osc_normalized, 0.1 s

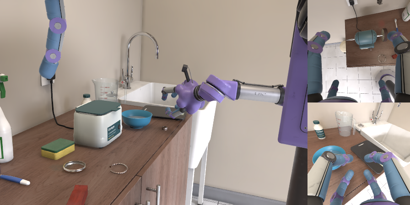R 550 -507 113, 78 -48 -41, -63 -55 -55, 49, tips 0 -35 179, 35 0 179, 0 34 179, -34 0 179. L 471 416 425, 49 18 -85, 64 -74 21, 195, tips 0 110 179, 110 0 179, 0 -110 179, -110 0 179. Camera 95 673 442, 40 -88 -26, -90 -43 5

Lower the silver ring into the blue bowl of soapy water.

[0.016, 0.004, -0.036, 0.138, 0.083, -0.112, 0.49, 0.000, 0.000, 0.000, 0.000, 0.000, 0.000, 0.000, 0.000, 0.000, 0.000, 0.000, 0.000, 0.000, 0.000, 0.000, 0.000, 0.000, 0.000, -1.00, 0.000, 0.000, 0.000, 0.000, 0.000, 0.000, 0.000, 0.000, 0.000, 0.000, 0.000, 0.000]
